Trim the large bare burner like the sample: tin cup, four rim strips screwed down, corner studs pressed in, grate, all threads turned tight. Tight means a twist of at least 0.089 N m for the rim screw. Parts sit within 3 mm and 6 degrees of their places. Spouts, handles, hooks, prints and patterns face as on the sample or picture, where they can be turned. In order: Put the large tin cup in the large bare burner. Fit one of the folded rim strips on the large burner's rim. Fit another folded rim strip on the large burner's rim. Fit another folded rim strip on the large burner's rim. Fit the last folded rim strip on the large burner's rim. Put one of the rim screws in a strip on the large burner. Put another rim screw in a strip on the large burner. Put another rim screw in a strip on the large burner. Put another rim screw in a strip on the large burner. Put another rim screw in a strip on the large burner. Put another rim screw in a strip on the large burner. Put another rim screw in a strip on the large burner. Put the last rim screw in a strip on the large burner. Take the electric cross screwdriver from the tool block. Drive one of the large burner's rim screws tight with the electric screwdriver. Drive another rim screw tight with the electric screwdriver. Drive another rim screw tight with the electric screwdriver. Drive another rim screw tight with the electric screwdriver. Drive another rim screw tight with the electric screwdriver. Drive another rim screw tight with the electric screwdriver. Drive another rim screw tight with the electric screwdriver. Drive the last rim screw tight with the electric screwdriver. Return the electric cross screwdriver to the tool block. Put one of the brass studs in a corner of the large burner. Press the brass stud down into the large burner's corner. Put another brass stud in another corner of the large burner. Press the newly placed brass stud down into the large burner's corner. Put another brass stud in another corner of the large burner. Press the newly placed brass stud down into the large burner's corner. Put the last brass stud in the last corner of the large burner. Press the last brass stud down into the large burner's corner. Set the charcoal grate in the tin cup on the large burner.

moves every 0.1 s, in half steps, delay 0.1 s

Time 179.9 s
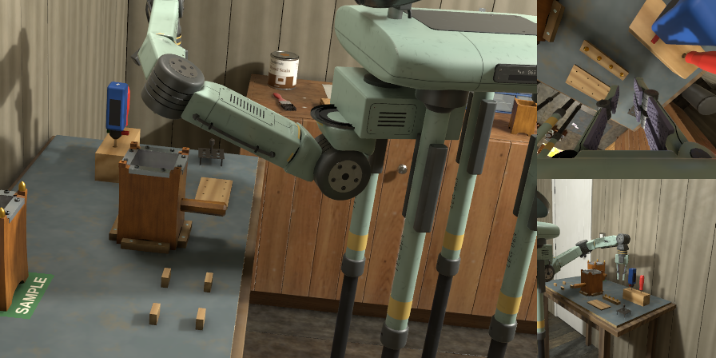C523 R456658704503600502448500586023e466616616

R516552500500536502500
R514552500500536502500
R512556500498538502500
R510556501498536502500e488540500
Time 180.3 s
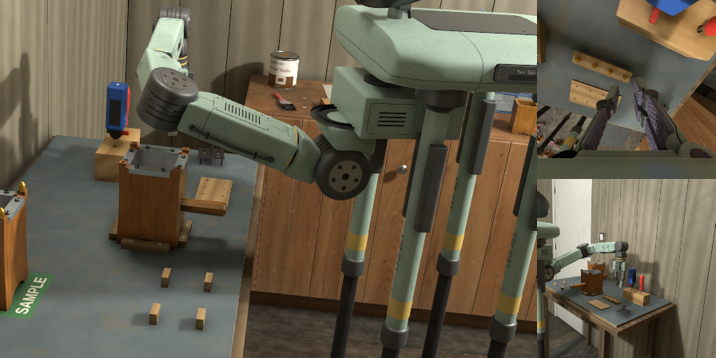C523 R459669704502600501473500596023e464622615

R508554499500536502500
R508552499500538502500
R506546499500534502500
R504540501500522502500
